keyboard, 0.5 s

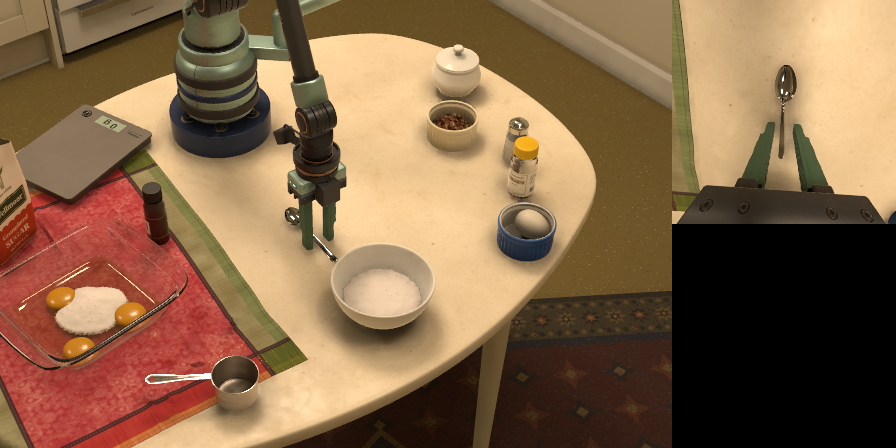R -34 1176 1249, 0 100 1, 84 0 54, 26. Camera 1190, 0 68 74, 100 1 0

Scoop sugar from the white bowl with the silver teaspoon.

> x26
